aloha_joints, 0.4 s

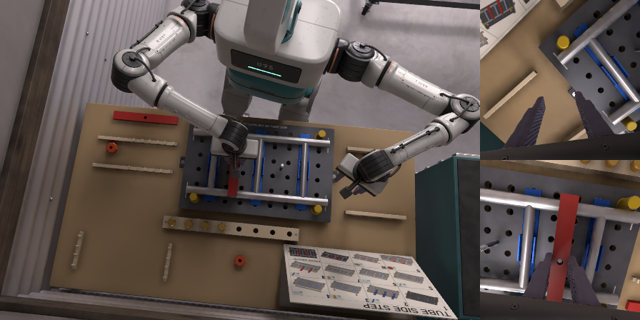R joints 117 15 -106 102 -66 77 69, 388 -13 934, 0 0 -100, 21 -98 0, 30. L joints 116 75 -100 120 103 -99 -155, 360 340 950, 0 0 -100, -34 -94 0, 56. Torso joints 292. Base. Camera 659 95 2110, -23 -8 -97, -30 95 -1
[2.022, 1.317, -1.751, 2.101, 1.798, -1.736, -2.701, 0.44, 2.039, 0.259, -1.843, 1.783, -1.150, 1.349, 1.207, 0.23, 0.292, 0.000, 0.000, 0.000]

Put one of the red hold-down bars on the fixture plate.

[2.021, 1.317, -1.751, 2.101, 1.798, -1.736, -2.701, 0.44, 2.035, 0.259, -1.845, 1.786, -1.155, 1.344, 1.211, 0.00, 0.293, 0.000, 0.000, 0.000]
